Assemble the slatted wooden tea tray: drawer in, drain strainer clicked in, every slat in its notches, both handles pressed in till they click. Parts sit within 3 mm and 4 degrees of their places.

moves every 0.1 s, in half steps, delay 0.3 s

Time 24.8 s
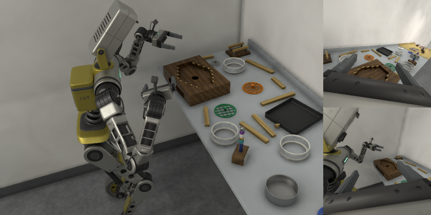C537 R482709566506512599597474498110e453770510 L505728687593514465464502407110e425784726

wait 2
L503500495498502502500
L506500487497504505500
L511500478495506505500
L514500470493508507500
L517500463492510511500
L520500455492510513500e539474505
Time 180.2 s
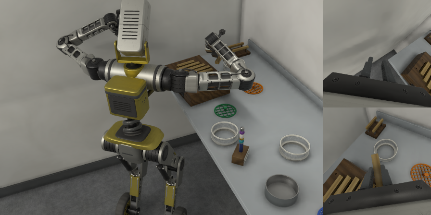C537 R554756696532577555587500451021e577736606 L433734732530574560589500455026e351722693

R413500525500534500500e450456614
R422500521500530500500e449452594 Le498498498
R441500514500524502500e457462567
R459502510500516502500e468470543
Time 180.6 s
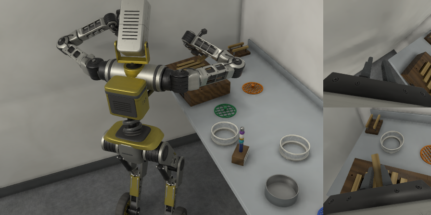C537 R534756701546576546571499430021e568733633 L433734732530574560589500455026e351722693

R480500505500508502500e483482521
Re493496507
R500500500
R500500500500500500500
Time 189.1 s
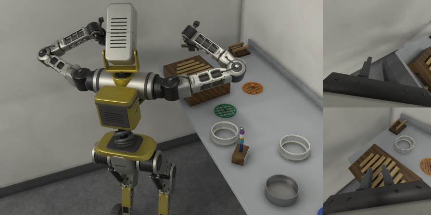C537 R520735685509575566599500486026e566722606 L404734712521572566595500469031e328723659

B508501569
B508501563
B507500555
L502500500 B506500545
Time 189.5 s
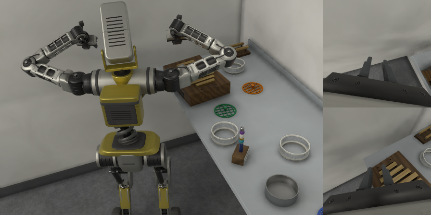C537 R494734706493575566599500511026e559722638 L375734704505572569600500493031e315723637

B504500535
R502500498 B503500524
B501500512
R504500499 L502500502 B500500501
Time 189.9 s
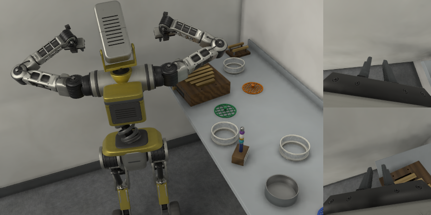C537 R481734714485575565597500522026e551722657 L362734698497572569600500505031e310723622

B500500494
B501500488
B501500483
B501500477
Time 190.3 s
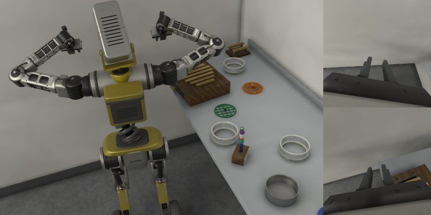C537 R479734715485575565597500524026e551722659 L361734698496572569600500506031e309723621

L502498500 B502500471
B502500466
R502500500 L502500502 B502500461
B502500455
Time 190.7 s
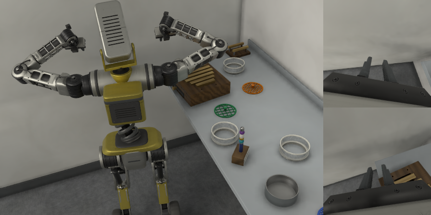C537 R487734713489575566598500517026e554722652 L368734703500572569600500500031e311723630

B503500450
B503500445
B503500441
B503499437
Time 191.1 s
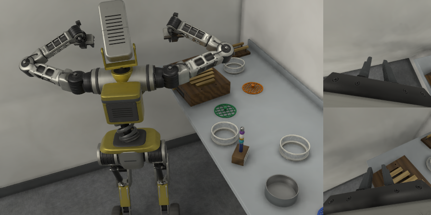C537 R502734706497575567600500504026e561722636 L383734712509572569599500487031e317723647

B504499433
B504500429
B504500426
R500500498 L500500500 B504500423
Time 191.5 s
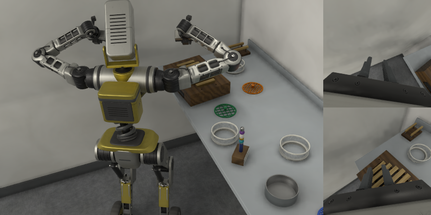C537 R524734691511575566599500483026e566722614 L409734723523572565594500466031e329723670

B504500420
L502500500500502500500 B504500418
B504499417
B504499415
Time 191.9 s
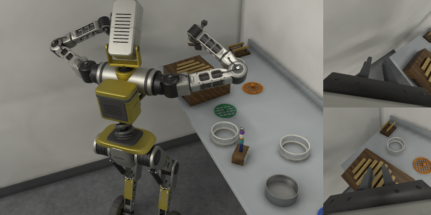C537 R541734673524575562593500464026e567722586 L435734727536572559585500448031e348723695

B504500413
B505500413
B505500413
R502500500500502500500 B505499413
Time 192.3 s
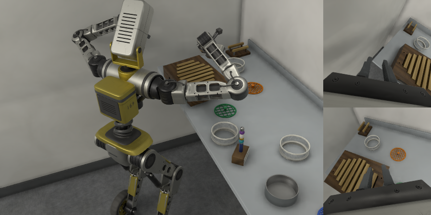C537 R558734646539575554581500442026e561722555 L468734725550572548569500427031e376723715

B504499413
B504500414
B504500415
B504500417
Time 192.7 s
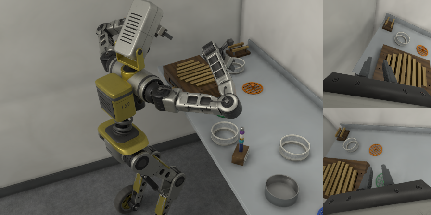C537 R567734612553575540560500420026e546722527 L504734713562572531545500411031e409723729

B504500419
B504500421
R498500502 B504499424
B504499427
